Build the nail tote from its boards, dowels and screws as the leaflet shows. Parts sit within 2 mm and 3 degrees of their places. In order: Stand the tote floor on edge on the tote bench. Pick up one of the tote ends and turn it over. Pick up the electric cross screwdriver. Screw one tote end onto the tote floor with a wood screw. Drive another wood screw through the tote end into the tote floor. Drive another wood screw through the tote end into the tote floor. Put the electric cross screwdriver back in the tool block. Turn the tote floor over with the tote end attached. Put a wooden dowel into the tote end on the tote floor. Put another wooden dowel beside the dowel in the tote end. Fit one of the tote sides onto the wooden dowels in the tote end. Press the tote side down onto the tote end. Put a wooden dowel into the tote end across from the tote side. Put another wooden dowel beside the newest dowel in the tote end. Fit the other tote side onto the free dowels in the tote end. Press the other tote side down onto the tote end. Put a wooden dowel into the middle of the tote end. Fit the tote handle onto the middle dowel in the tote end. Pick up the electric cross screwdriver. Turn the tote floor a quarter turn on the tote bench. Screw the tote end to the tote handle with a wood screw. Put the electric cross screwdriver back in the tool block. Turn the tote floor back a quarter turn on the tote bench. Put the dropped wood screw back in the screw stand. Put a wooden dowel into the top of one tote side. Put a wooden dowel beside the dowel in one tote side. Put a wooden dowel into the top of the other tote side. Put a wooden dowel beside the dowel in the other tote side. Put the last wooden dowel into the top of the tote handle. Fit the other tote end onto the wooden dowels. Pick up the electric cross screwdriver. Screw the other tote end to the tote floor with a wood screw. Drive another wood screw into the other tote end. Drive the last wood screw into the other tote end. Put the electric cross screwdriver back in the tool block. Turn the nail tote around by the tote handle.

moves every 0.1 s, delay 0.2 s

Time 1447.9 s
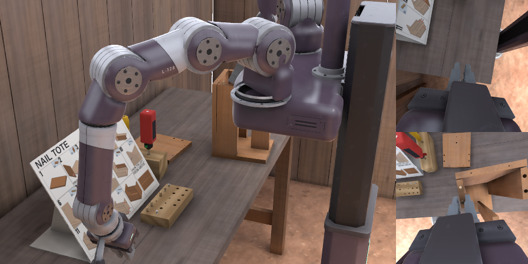C525 R525656680459591511528501596014e552535664 L458698506518585550594500465012e462582485

R503486499
R503486499501499500500
R502491499
R501496500500500500500
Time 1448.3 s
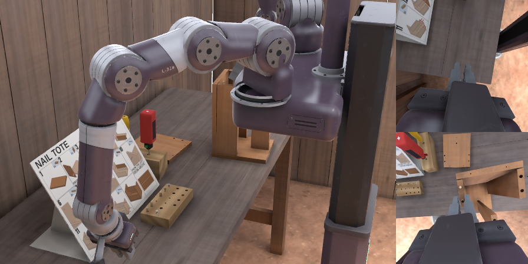C525 R525652680459591512528500596014e553531662 L458698506518585550594500465012e462582485

hold
hold
R501499500500500500486
R501499500
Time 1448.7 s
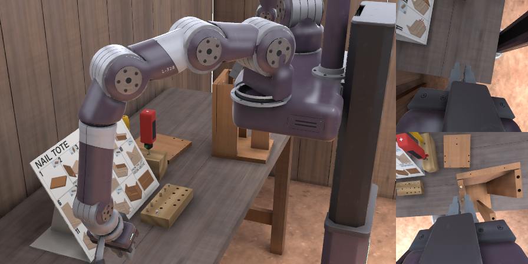C525 R525651680459591512528500596014e553530661 L458698506518585550594500465012e462582485

hold
hold
R501500500
R501503500
R501507500
